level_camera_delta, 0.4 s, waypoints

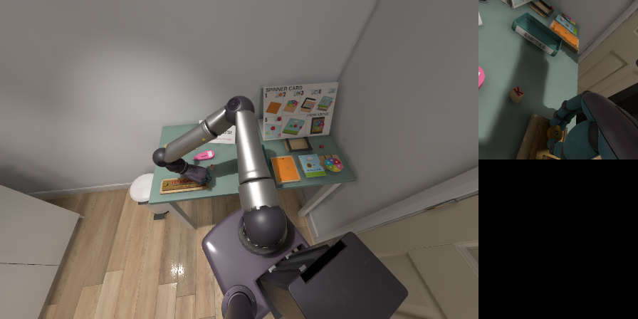R -183 748 385, 0 100 1, 100 0 -5, 17, tips 14 31 124, 24 62 125, 6 64 125, -10 42 56, -22 42 51. Base. Head -32 56. Camera 790, 0 83 56, 100 0 0

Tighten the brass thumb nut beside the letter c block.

R502500500499616500486t504521493i499492498m499491497r499502499l501499500 B500501500 E502499
